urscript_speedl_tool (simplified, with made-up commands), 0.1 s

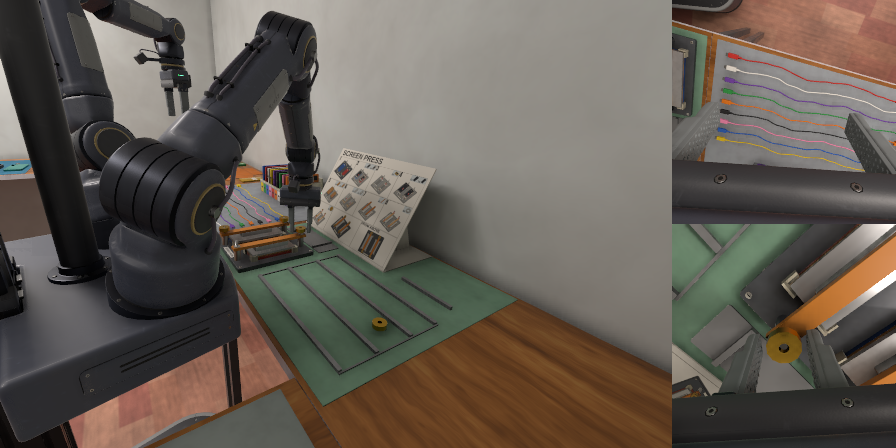R -89 339 865, 0 100 0, -100 0 2, 38. L -495 43 1059, 0 100 0, -70 0 72, 110. Base. Camera 408, 1 35 94, 100 -4 0

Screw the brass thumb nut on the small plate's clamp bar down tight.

right: speedl(in_tool([0.000, 0.000, 0.000, 0.01, -0.03, -2.12]), a=5)
right: rq_move(166)
left: speedl(in_tool([0.000, 0.000, 0.000, 0.00, 0.00, 0.00]), a=5)
left: rq_move(0)
set_base([0.000, 0.000, 0.00])
